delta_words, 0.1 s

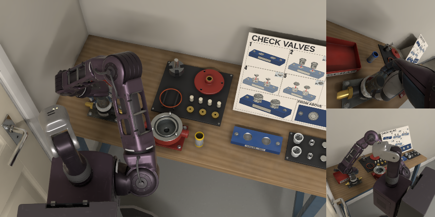R -276 1328 833, 0 100 -1, 88 0 47, 40, tips 13 14 104, 18 67 105, 3 67 105, -11 64 102, -23 65 92. Base. Camera 1425, -4 86 51, 100 4 0

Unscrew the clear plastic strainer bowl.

R up 1 near 1 ccw 26 close 16t503534488i499481496m501491498r500500500l500500500 B500500500
